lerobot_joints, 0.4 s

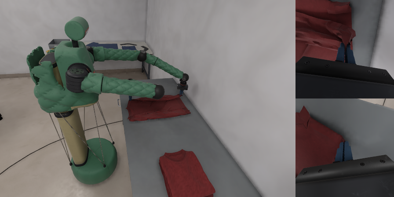R joints 80 6 -114 113 70 -71 86, 467 180 835, 0 0 -100, -44 90 0, 2. L joints 85 15 -108 50 98 -72 -75, 1026 108 901, 0 0 -100, 94 -34 0, 4. Torso joints 779. Base. Camera 317 -1151 1814, 21 79 -58, 98 -21 5
{"right_j1.pos": 80.2, "right_j2.pos": 6.4, "right_j3.pos": -114.1, "right_j4.pos": 113.2, "right_j5.pos": 69.6, "right_j6.pos": -71.3, "right_j7.pos": 86.4, "right_grip.pos": 2, "left_j1.pos": 84.9, "left_j2.pos": 14.6, "left_j3.pos": -108.1, "left_j4.pos": 49.7, "left_j5.pos": 98.4, "left_j6.pos": -71.7, "left_j7.pos": -75.1, "left_grip.pos": 4, "t1.pos": 778.6, "forward.pos": 0.0, "left.pos": 0.0, "turn_left.pos": 0.0}

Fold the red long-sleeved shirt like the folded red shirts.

{"right_j1.pos": 80.1, "right_j2.pos": 6.4, "right_j3.pos": -114.1, "right_j4.pos": 113.2, "right_j5.pos": 69.6, "right_j6.pos": -71.3, "right_j7.pos": 86.4, "right_grip.pos": 0, "left_j1.pos": 81.3, "left_j2.pos": 10.2, "left_j3.pos": -109.4, "left_j4.pos": 44.0, "left_j5.pos": 98.7, "left_j6.pos": -68.7, "left_j7.pos": -72.9, "left_grip.pos": 2, "t1.pos": 778.9, "forward.pos": 0.0, "left.pos": 0.0, "turn_left.pos": 0.0}
